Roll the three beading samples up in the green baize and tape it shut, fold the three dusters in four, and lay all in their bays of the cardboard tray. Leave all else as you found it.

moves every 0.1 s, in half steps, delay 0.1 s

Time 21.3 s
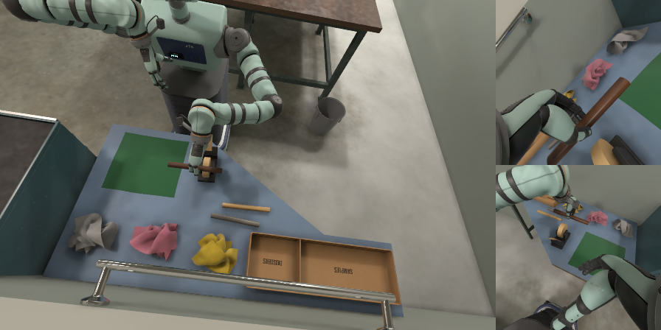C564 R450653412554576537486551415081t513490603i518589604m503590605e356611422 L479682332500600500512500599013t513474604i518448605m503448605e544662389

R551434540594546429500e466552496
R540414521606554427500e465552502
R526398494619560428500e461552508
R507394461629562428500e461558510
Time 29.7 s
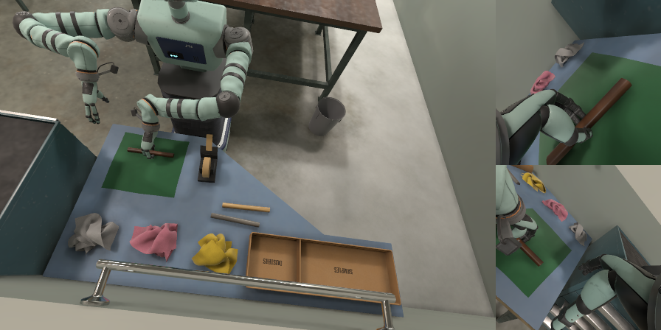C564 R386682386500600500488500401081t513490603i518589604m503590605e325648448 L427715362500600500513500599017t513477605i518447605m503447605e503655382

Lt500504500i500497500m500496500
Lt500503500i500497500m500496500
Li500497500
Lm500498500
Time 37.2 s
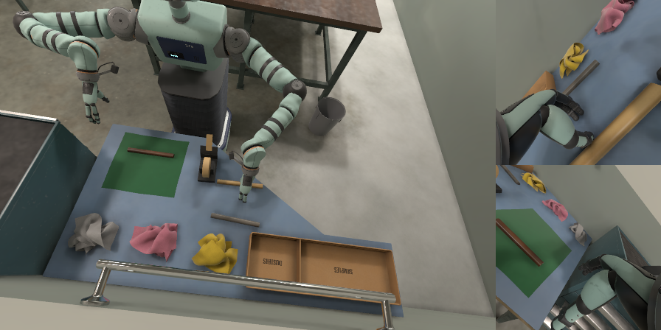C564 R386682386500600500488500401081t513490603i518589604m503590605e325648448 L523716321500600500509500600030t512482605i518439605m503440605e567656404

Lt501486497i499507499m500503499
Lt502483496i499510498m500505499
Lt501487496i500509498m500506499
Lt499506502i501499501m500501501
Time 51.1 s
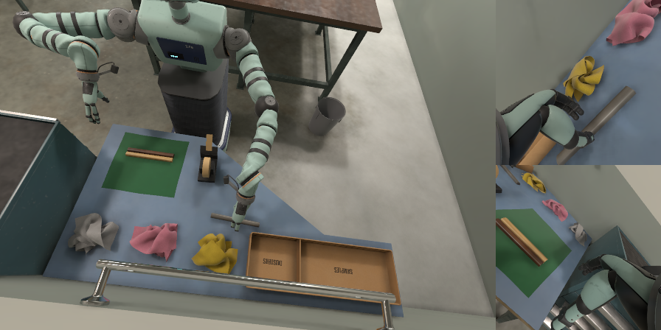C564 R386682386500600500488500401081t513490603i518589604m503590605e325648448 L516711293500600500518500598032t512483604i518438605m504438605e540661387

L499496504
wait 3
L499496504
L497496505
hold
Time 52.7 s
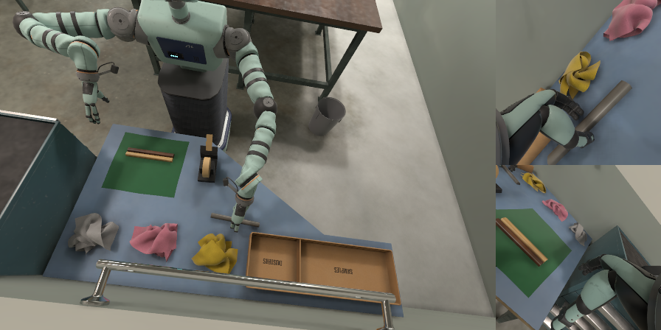C564 R386682386500600500488500401081t513490603i518589604m503590605e325648448 L516716293500600500518500598032t512483604i518438605m504438605e539663387

hold
hold
Lt501496500i500504500m500504500
Lt501495499i500503500m500501500
Lt500498500i500501500m500501500
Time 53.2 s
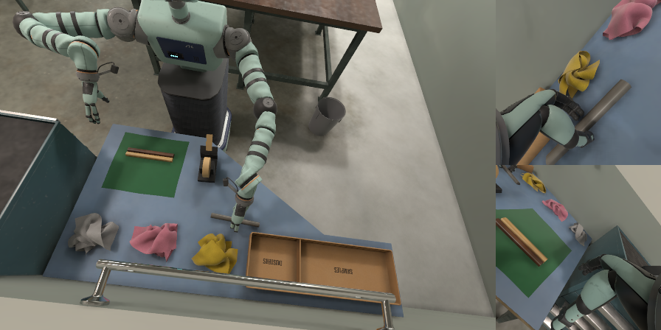C564 R386682386500600500488500401081t513490603i518589604m503590605e325648448 L516716293500600500518500598028t512481604i518440605m504440605e539663387

Lt500498500i500501500
Lt501492499i500505499m500503500
Lt501486497i499509498m500505499
Lt500500501i500501500m500501500
Lt499505501i500498501m500504501
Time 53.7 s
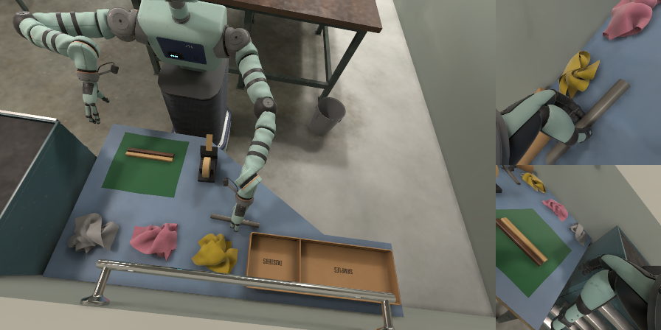C564 R386682386500600500488500401081t513490603i518589604m503590605e325648448 L516716293500600500518500598017t513473603i518445605m504442605e539663387

hold
Lm500505500
Lt500499500i500501500
Lt501492499i500505499m500502499
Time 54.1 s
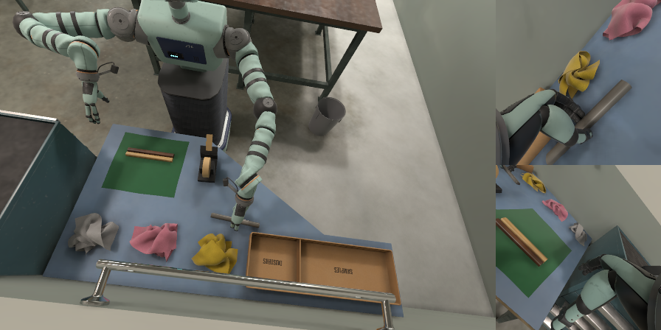C564 R386682386500600500488500401081t513490603i518589604m503590605e325648448 L516716293500600500518500598021t512478604i518443605m504446606e539663387

Lt501486497i500509498m500503499
Lt502484495i500510497m500505498
Lt501486495m500506497
Lt501486495i499509497m500508497
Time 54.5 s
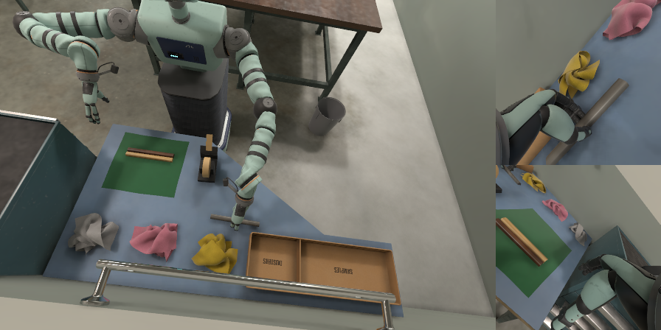C564 R386682386500600500488500401081t513490603i518589604m503590605e325648448 L516716293500600500518500598014t513473604i518447605m504447605e539663387

hold
hold
L499478506m500507497
L499456506
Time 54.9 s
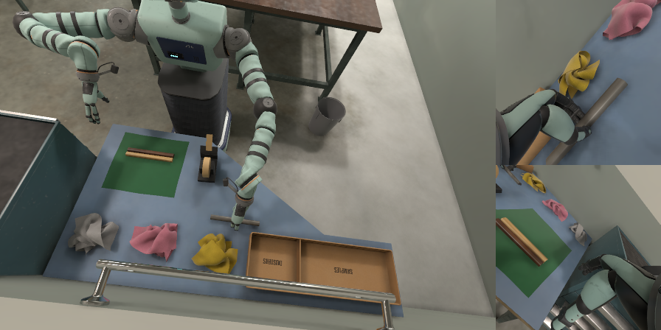C564 R386682386500600500488500401081t513490603i518589604m503590605e325648448 L516716293500600500518500598013t513473604i517447605m504448605e539663387

L496440507
L493432511
L484438517
L472442524500498500500
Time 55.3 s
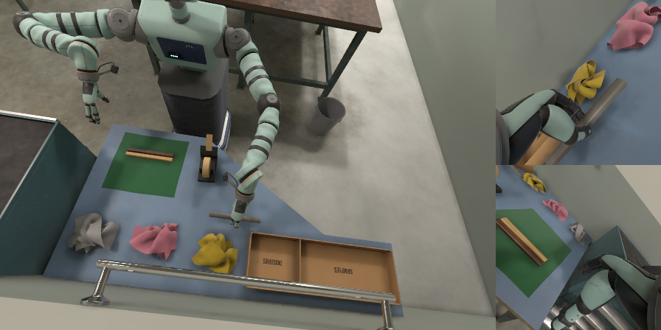C564 R386682386500600500488500401081t513490603i518589604m503590605e325648448 L515705294500600500518500598013t513473604i517447605m503448605e542658388

L451448534
L431452544500496500500
L419460552t500486495e496472499
L413470552502498500500e487474495
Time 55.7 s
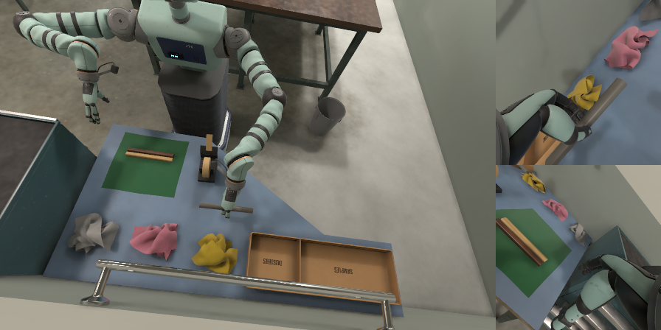C564 R386682386500600500488500401081t513490603i518589604m503590605e325648448 L505694301500600499515501599013t513473604i517447605m503448605e545652389

L415482551502498500500
L420492548502498500500
L422494546502498502500
L422496548500498502500
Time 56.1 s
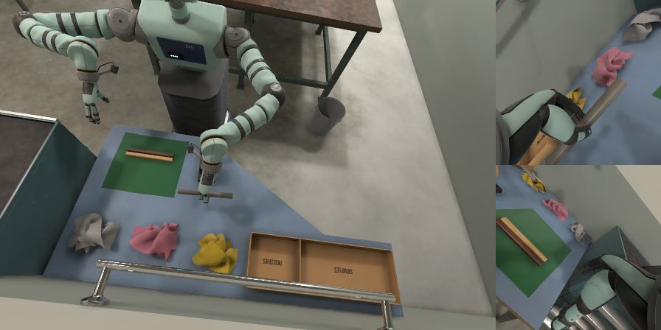C564 R386682386500600500488500401081t513490603i518589604m503590605e325648448 L486690312501600500513500599013t513473604i517447605m503448605e543647388

L420496548500498500500
L418496547
L420498546502498500500t499486496
L424498547
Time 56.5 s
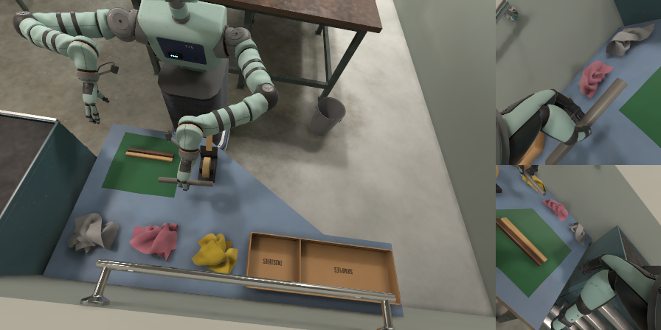C564 R386682386500600500488500401081t513490603i518589604m503590605e325648448 L468690322500600500512500599013t513473604i517447605m503448605e535646385

L428496549
L429496552500498500500
L432502557
L434506559e450492495
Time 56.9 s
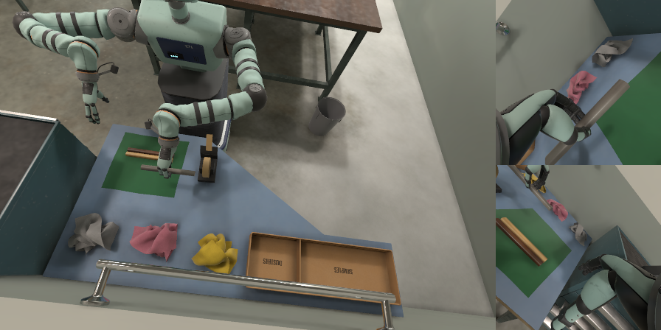C564 R386682386500600500488500401081t513490603i518589604m503590605e325648448 L451690333500600500510500599014t512474604i517448605m503448605e524645383

L435516563
L438524568
L442530567
L450534560
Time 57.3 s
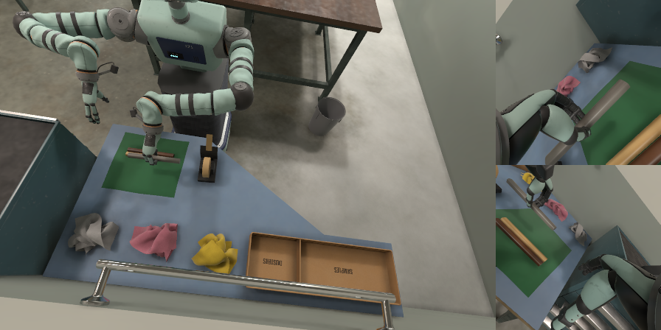C564 R386682386500600500488500401081t513490603i518589604m503590605e325648448 L436694347500600500510500599014t512474604i517448605m503448605e513644382

L464534549
L478534536
L487534524
L494532517
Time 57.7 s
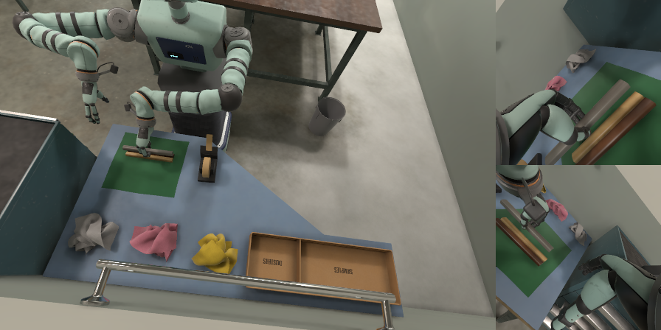C564 R386682386500600500488500401081t513490603i518589604m503590605e325648448 L427702357500600500510500599014t512474604i517448604m503448605e504647382

L498526510500498500500
L501516506
L502506502
L502500502
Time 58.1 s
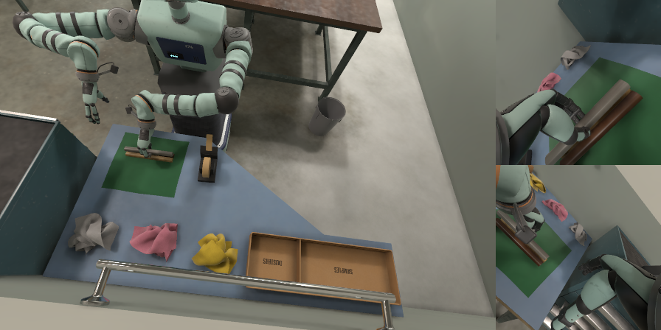C564 R386682386500600500488500401081t513490603i518589604m503590605e325648448 L426709360500600500509500600014t512474604i517448604m503448605e502650382

hold
hold
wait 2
L504496499
L504498499
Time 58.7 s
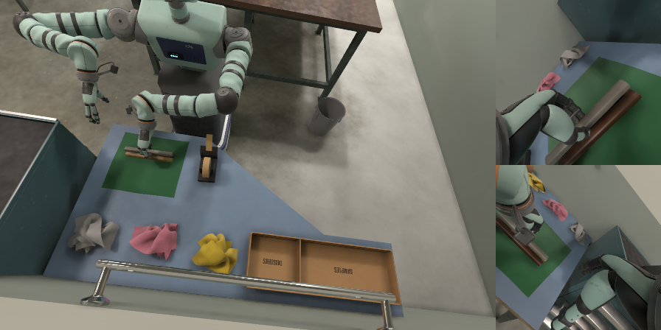C564 R386682386500600500488500401081t513490603i518589604m503590605e325648448 L426709360500600500509500600014t512474604i517448604m503448605e502651382

L504498501
hold
hold
L502498502
L502500502
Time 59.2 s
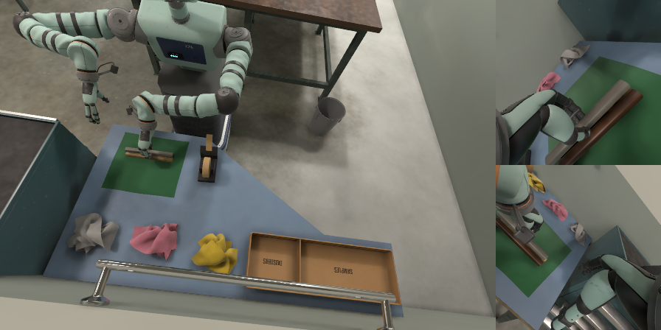C564 R386682386500600500488500401081t513490603i518589604m503590605e325648448 L426709359500600500509500600014t512474604i517448604m503448605e502651382

L502504502
L502506502500502500500
L502506502
L502504502
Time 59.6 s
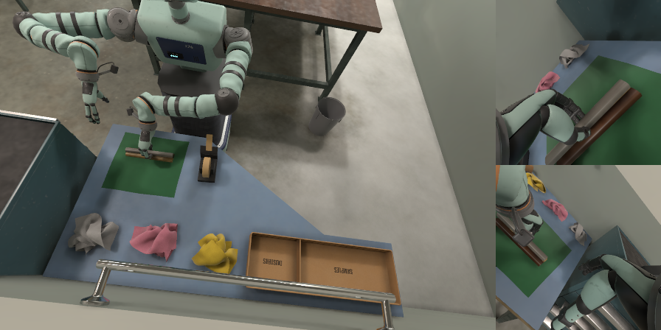C564 R386682386500600500488500401081t513490603i518589604m503590605e325648448 L426711359501600500510500600014t512474604i517448604m503448605e502652382

L502502500
L502502500
Lt501485495
hold
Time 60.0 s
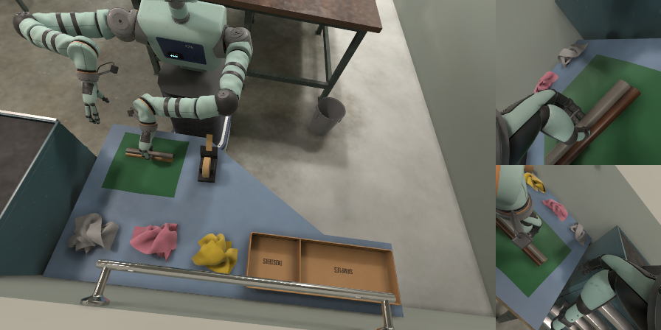C564 R386682386500600500488500401081t513490603i518589604m503590605e325648448 L426712359501600500510500599014t512474604i517448604m503448605e502653382

L502496502
hold
Lt501489496i500506498m500505498
Lt500496499i500502499m500502499
Lt500501500i500499500m500499500
Lt500501500m500499500
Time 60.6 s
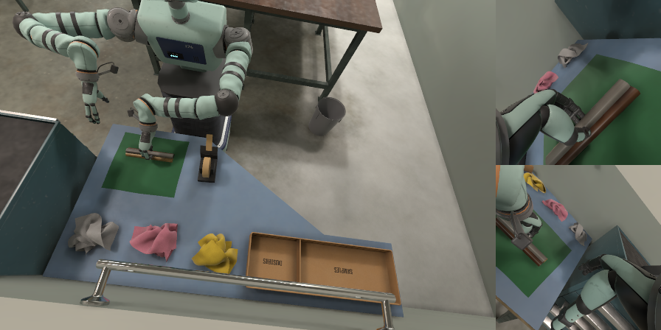C564 R386682386500600500488500401081t513490603i518589604m503590605e325648448 L426713359501600500510500599015t512475604i517447604m503447605e502653382

hold
Li500499500m500499500
L502494502t500502500i500497500m500497500
L502490502t500506500i500494500m500494500
L502488502t501506500
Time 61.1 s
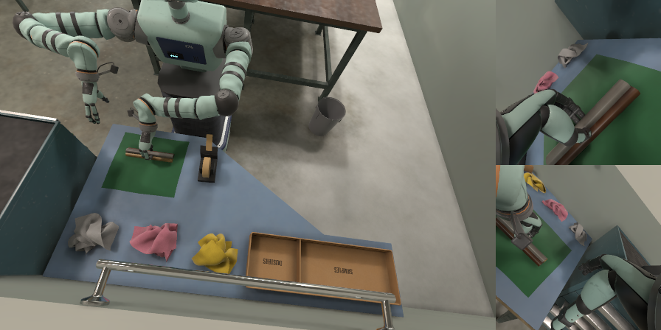C564 R386682386500600500488500401081t513490603i518589604m503590605e325648448 L426712359501600500510500599019t512476604i517445605m503445605e502653382

Lt501504500i500497501
Lt501501500
hold
hold
R504498501t500503501i500498501m500499500 L504488501i501499500
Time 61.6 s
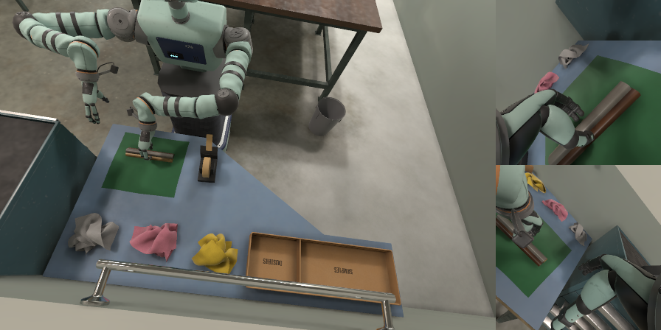C564 R386682386500600500488500401081t513490603i518589604m503590605e325648448 L426711359501600500510500599029t512482604i517440606m503440605e502652382

Rt500509503i500494502m500497501 L504480501t500501500m500499500
R506500499t500501500i500498500m500499500 L505474503500502502500
R511504498t500513502i500491502m500494500 L507472506i500499500m500498500
R513506499t500501500i500501500m500499500 L507474506t500501500m500499500
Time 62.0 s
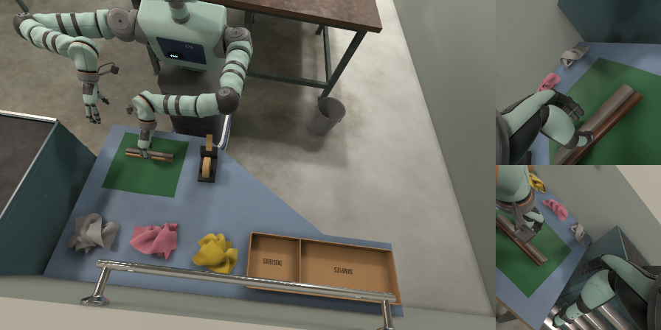C564 R386683385500600500488500401079t513495605i518585606m503588606e325649447 L426708359500600500511500599030t512482604i518439606m503439605e503650382

R513508499t500502500i500501499m500496500 L509478504
R515510497i500503498m500496500 L515484507
R519510496t500502500i500501499 L520490513
R521512497t500503500i500502499m500496500 L526492514
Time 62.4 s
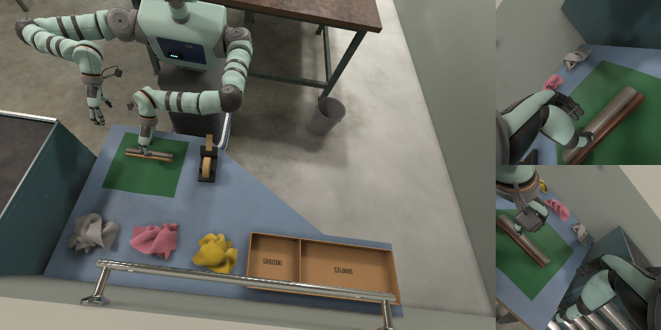C564 R389685384500600500488500401071t513498605i518580607m503583606e327651444 L428704360500600500511500599031t512483604i518439606m503438605e506647382

R524514495i500500499m500495500 L531492515
R526516495t500502500i500505499 L535492518
R526516494t500502500i500509498m500495500 L536494520500502498500
R528518494m500495500 L536496522
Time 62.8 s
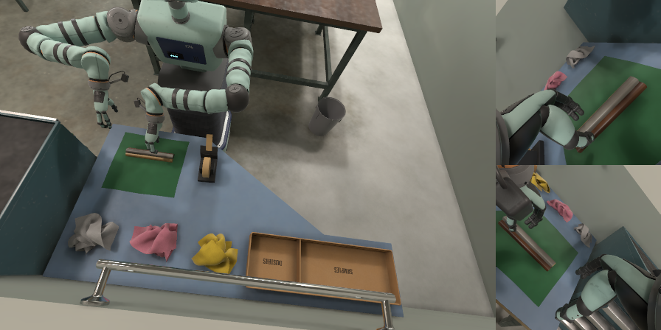C564 R394689383500600500488500401064t513501605i517578607m504578605e329655438 L435703364499600500511500599032t512483604i518439606m503438605e512646382

R528520496t500502500m500495500 L534496522
R526520495t500502499m500495499 L531496519
R524522495t500505500m500495500 L525496518
R522524495i500499500m500499500 L519500517
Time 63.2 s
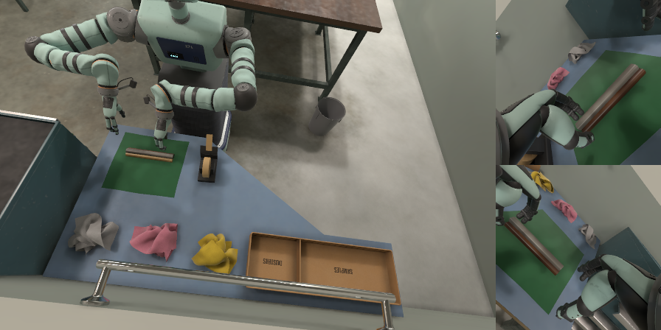C564 R399694381500600500488500401063t513503605i517586605m504572605e333660432 L442702368500600500512500599032t512483604i518439606m503438605e518644382

R519526496t500510500i500492502m500496500 L517504514
R519528496t500500499i500501500m500498500 L515510514
R519530496t500503500i500498499m500495500 L513516515
R519532496t500503500i500496498m500495500 L513520515
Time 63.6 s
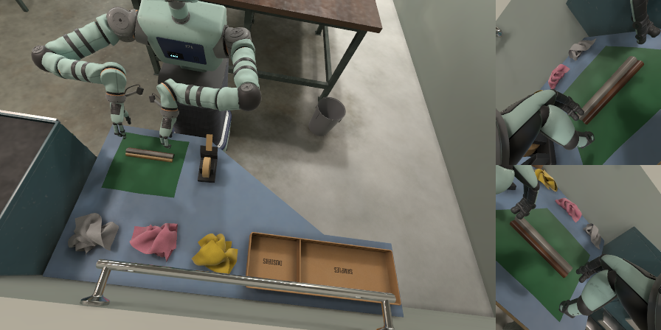C564 R403701380500600500488500401051t513511605i517580607m504568605e336665428 L446704371500600500512500599032t512483604i518439606m503438605e521644382

R519532498m500495500 L511520513
R515524499i501496498 L508516510
R510518500t500503500i501494499 L505510507
Rt500503500i500489500 L501504504
